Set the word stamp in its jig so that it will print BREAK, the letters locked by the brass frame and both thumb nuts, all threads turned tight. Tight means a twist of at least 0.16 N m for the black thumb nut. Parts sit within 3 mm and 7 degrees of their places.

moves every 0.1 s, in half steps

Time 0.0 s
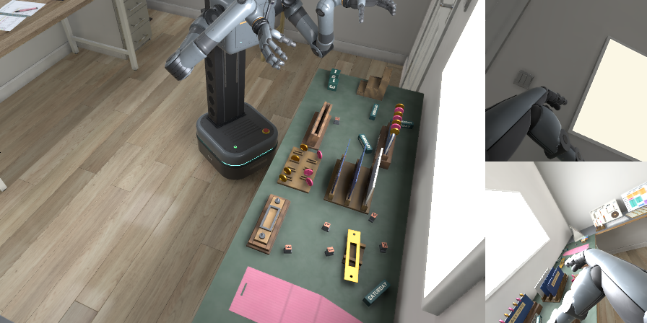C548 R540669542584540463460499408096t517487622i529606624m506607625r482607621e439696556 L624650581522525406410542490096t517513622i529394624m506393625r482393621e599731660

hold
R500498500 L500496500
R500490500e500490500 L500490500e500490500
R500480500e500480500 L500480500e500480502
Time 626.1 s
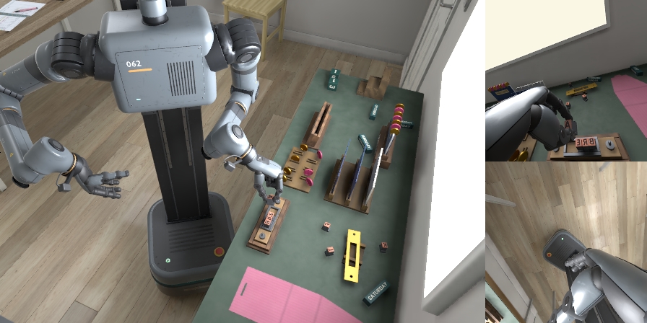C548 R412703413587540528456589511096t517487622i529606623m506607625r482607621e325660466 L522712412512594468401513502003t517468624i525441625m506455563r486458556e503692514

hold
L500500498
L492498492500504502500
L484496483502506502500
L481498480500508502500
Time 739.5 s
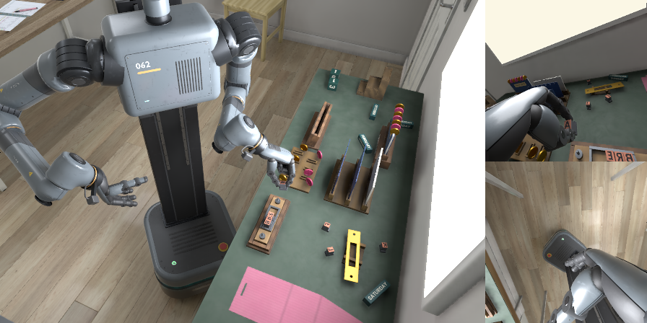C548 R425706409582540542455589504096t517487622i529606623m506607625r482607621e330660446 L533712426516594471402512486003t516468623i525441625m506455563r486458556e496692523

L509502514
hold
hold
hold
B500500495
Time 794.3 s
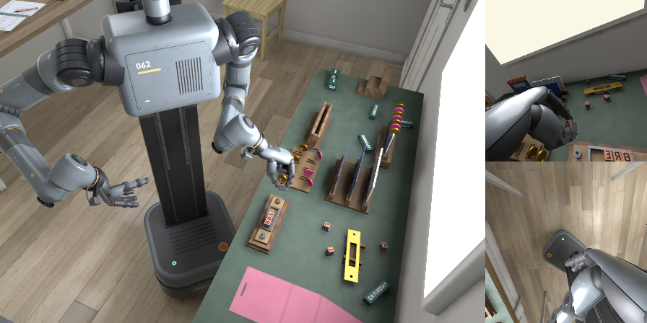C548 R426707409581540543455589503096t517487622i529606623m506607625r482607621e331660446 L532711426516595471402512487003t517468624i525441625m506455563r486458556e495692523

L509502514
hold
hold
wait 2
B500500498
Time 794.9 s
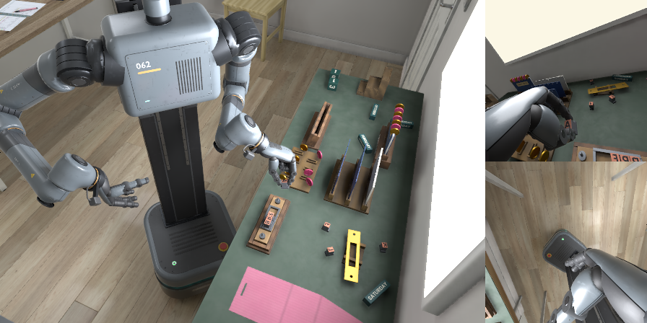C548 R426707409581540543455589503096t517487622i529606623m506607625r482607621e331660446 L534712427517594471402513485003t517468624i525441625m506455563r486458556e495691524

B500500488
B500500471
R498500500 L500500498 B500500454
B500500448
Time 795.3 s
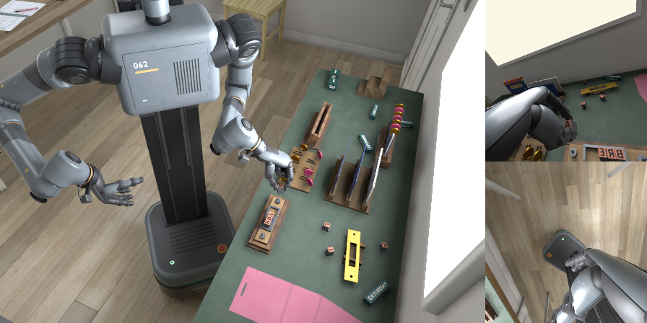C548 R420707411584540536455589507096t517487622i529606623m506607625r482607621e328660454 L529712420515594470401513492003t517468624i525441625m506455563r486458556e498691520

B500500453
B500500469
B500500488
R504500499 L502500502
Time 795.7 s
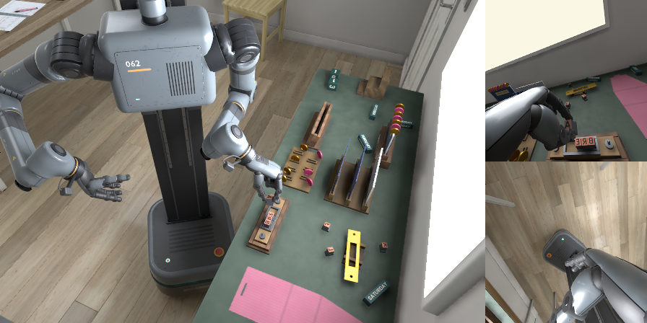C548 R412707413588540527456589512096t517487622i529606623m506607625r482607621e325660466 L522712412512594469401513503003t517468624i525441625m506455563r486458556e501691514

hold
hold
hold
hold
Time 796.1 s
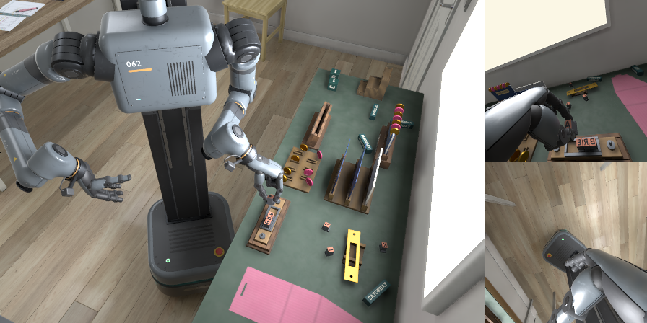C548 R413707413587540528456589511096t517487622i529606623m506607625r482607621e325660465 L522712412512594469401513502003t517468624i525441625m506455563r486458556e501691514

hold
L500500498
L492498492500504502500
L484496483500506502500
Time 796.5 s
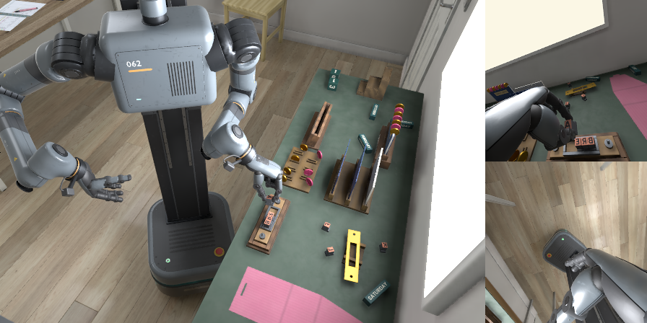C548 R413707413587540528456589511096t517487622i529606623m506607625r482607621e325660465 L521711411510594469401512504003t517468624i525441625m506455563r486458556e501692514

L481500480500508500500
L481504480500508500500
L489502488
L497500497
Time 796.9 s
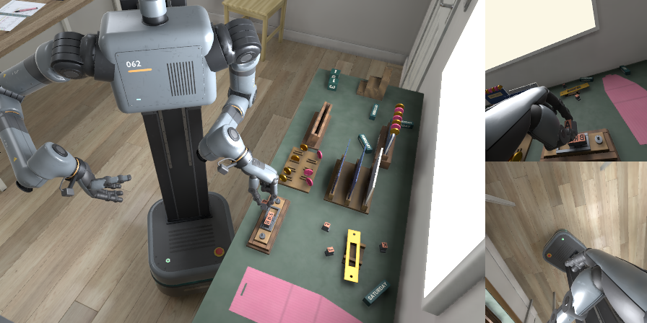C548 R413707413587540528456589511096t517487622i529606623m506607625r482607621e325660465 L518712408509594468401512508003t517468624i525441625m506455563r486458556e500693510

Lt502484495
hold
B500500502
B500500512
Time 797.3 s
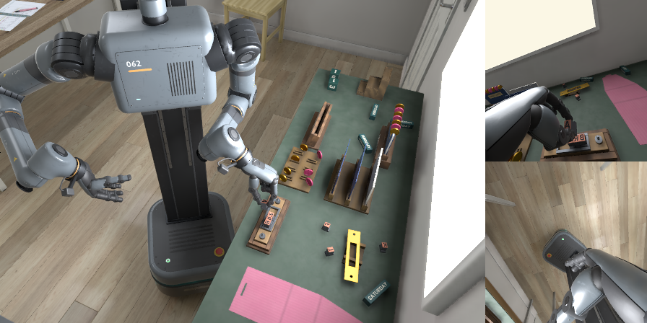C548 R413707413587540528456589511096t517487622i529606623m506607625r482607621e325660465 L518712408509594468401512507003t515468623i525441625m506455563r486458556e500693510

B500500529
R502500500 B500500546
L502500502 B500500553
B500500547
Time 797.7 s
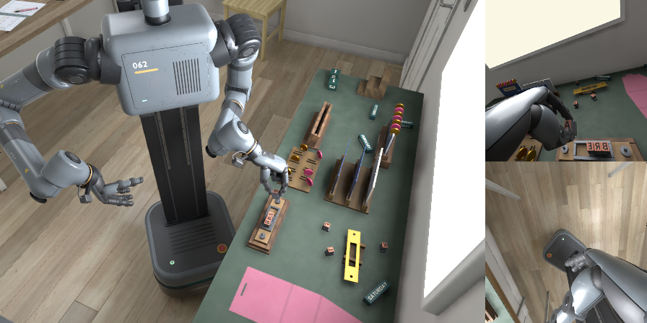C548 R423707410583540540455589505096t517487622i529606623m506607625r482607621e329660452 L528712419513594470401512494003t515468623i525441625m506455563r486458556e497693517

B500500531
B500500512
L498500498t505485495
hold
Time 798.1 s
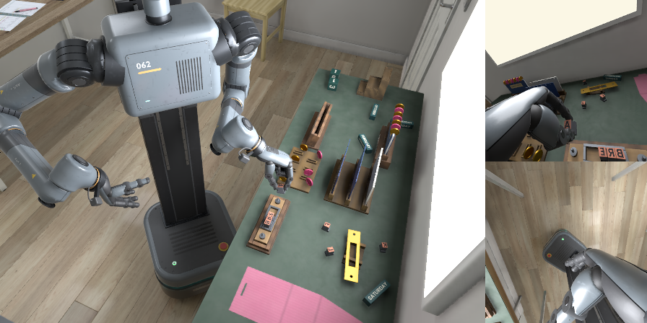C548 R426707409581540543455589503096t517487622i529606623m506607625r482607621e331660445 L530712423515594470401512490003t516468623i525441625m506455563r486458556e495693521

hold
hold
hold
hold
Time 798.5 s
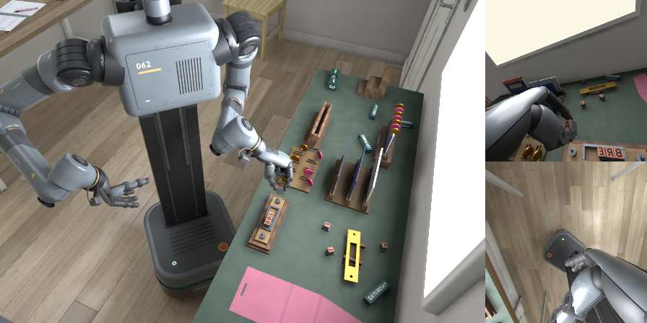C548 R426707409581540543455589503096t517487622i529606623m506607625r482607621e331660445 L530712422514594470401512490003t516468623i525441625m506455563r486458556e495693520

L506498509500498500500
L513496520500494500500
L516498525500492500500
L516502523500492498500
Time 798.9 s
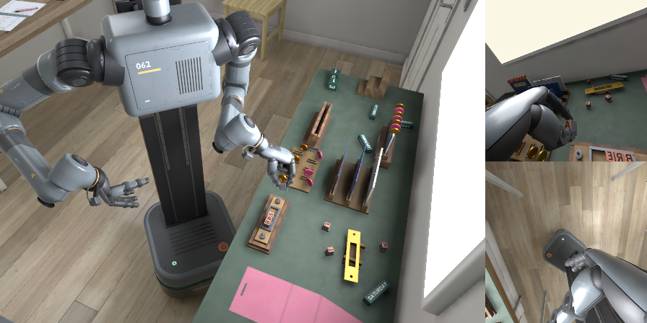C548 R426707409581540543455589503096t517487622i529606623m506607625r482607621e331660445 L533711426516594471402512486003t516468623i525441625m506455563r486458556e494692523

L509504514
hold
hold
hold
B500500495
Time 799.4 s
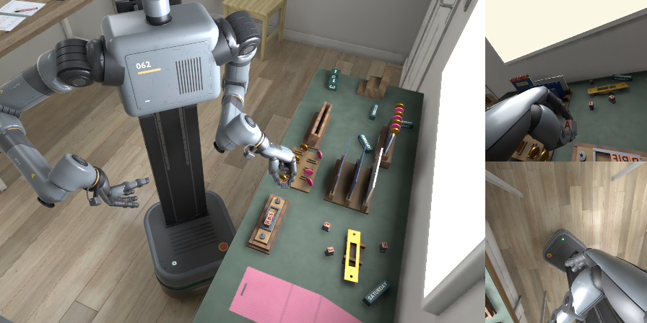C548 R426707409581540543455589503096t517487622i529606623m506607625r482607621e331660445 L534712427517594471402513485003t516468623i525441625m506455563r486458556e494691524

B500500481
B500500462
R498500500 L498498498 B500500449
R496500501 B500500449
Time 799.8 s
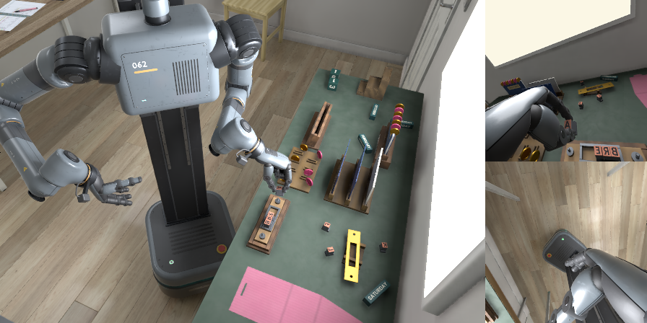C548 R419707411585540535455589508096t517487622i529606623m506607625r482607621e327660456 L528712419514594469401513494003t516468623i525441625m506455563r486458556e498691519

B500500460
B500500479
R504500499
L504502501
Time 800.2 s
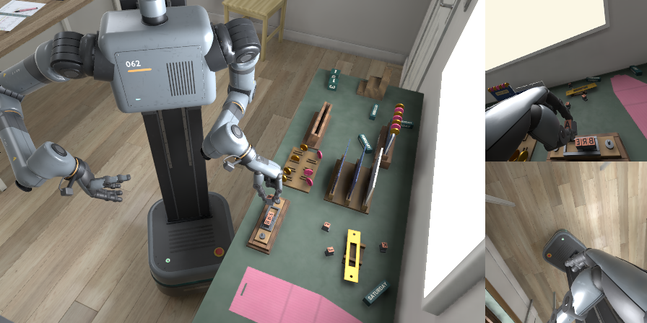C548 R413707413588540528456589511096t517487622i529606623m506607625r482607621e325660466 L522712412512594469401513502003t516468623i525441625m506455563r486458556e500691514

hold
hold
L498498500
hold
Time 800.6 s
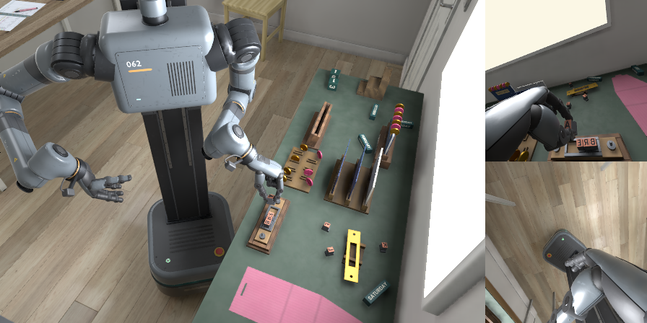C548 R413707413587540528456589511096t517487622i529606623m506607625r482607621e326660465 L522712412512594469401513502003t516468623i525441625m506455563r486458556e500691515

hold
L500500498
L492498492500504502500
L484496483502506502500e514508480
L481498478500508500500e517510478
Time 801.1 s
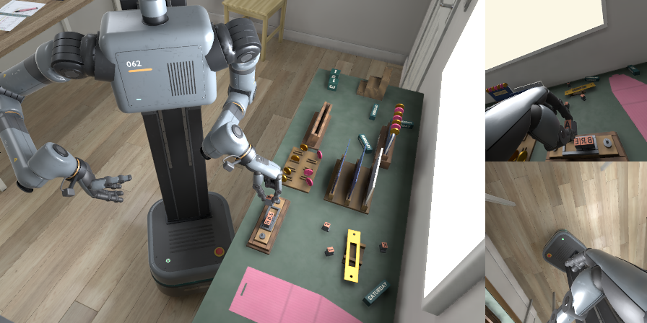C548 R413707413587540528456589511096t517487622i529606623m506607625r482607621e326660465 L521711411510594469401512504003t516468623i525441625m506455563r486458556e501692512

L481504480498508500500e509508484
L489504488e502504491
hold
hold
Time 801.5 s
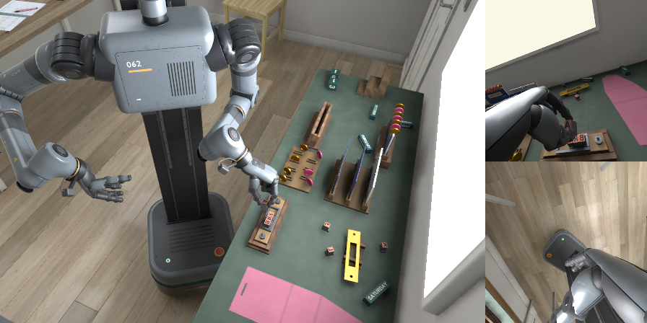C548 R413707413587540528456589511096t517487622i529606623m506607625r482607621e326660465 L518712408509594468401512508003t516468623i525441625m506455563r486458556e502693510

hold
L500500500 B500500502
B500500512
B500500529
R502500500 B500500545
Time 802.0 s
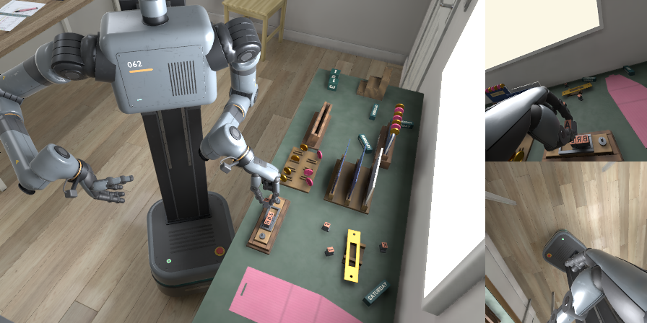C548 R415707412586540531456589510096t517487622i529606623m506607625r482607621e326660461 L521712410510594468401512504003t516468623i525441625m506455563r486458556e501693512

L502500502 B500500552
B500500547
B500500532
hold
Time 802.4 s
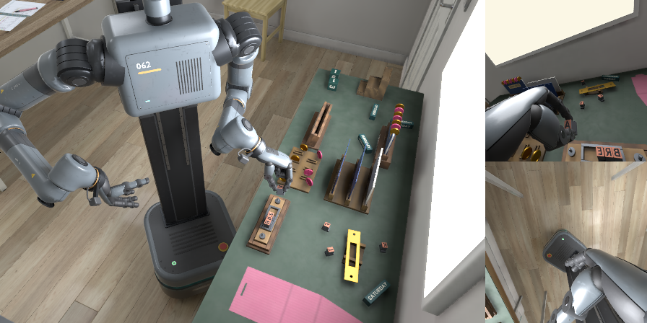C548 R427707409581540543455589503096t517487622i529606623m506607625r482607621e331661445 L531712422514594470401512490003t516468623i525441625m506455563r486458556e497693521

R496500501 L498498498
hold
hold
hold
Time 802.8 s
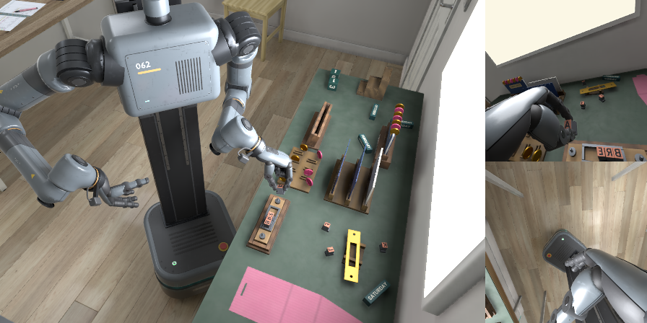C548 R426708409581540543455589503096t517487622i529606623m506607625r482607621e331660445 L530712422514594470401512490003t516468623i525441625m506455563r486458556e497693520

hold
hold
L500500502
L507498511500496500500
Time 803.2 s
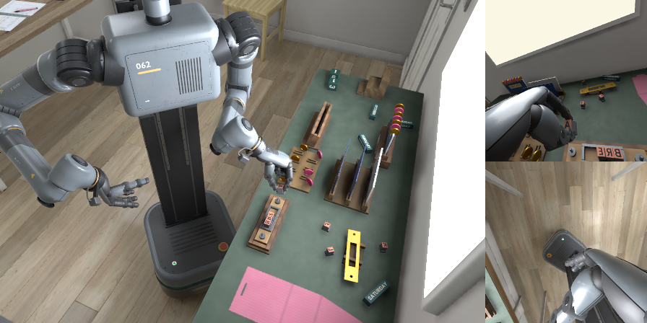C548 R426708409581540543455589503096t517487622i529606623m506607625r482607621e331660446 L530712422514594470401512490003t516468623i525441625m506455563r486458556e497693521

L513496520502494500500
L516500523502492500500
L516504523500492498500
L509502514
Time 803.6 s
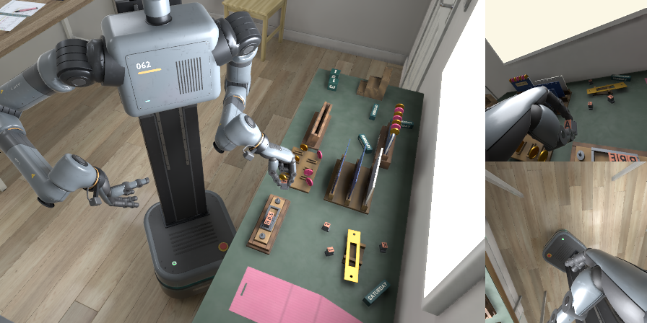C548 R426707409581540543455589503096t517487622i529606623m506607625r482607621e331660446 L534712427517594471402513485003t516468623i525441625m506455563r486458556e496692524

hold
hold
hold
B500500495
B500500480
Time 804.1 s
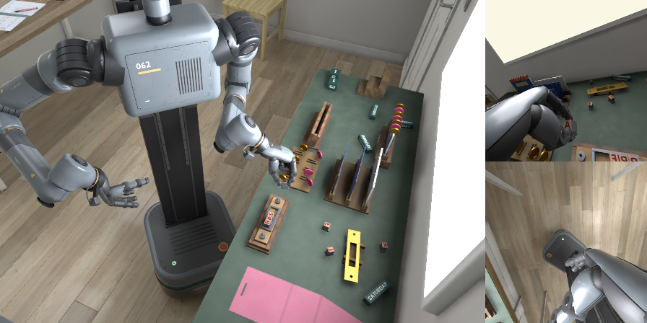C548 R425707409582540542455589504096t517487622i529606623m506607625r482607621e331660446 L533712426517594471402513486003t516468623i525441625m506455563r486458556e496691524

L498500500 B500500461
R498500500 B500500449
R496500501 B500500449
B500500460
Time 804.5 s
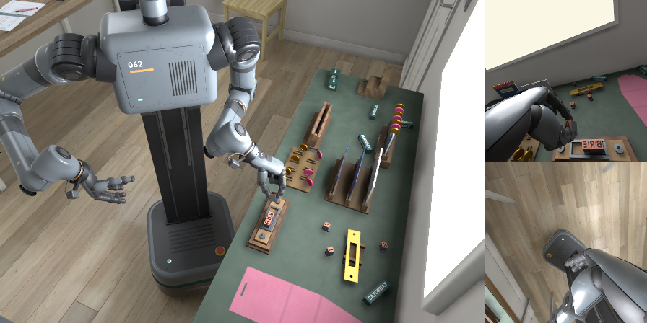C548 R414708413587540530456589510096t517487622i529606623m506607625r482607621e326660461 L523712414512594469401513500003t516468623i525441625m506455563r486458556e501691516

B500500479
hold
R504500499
L502500500
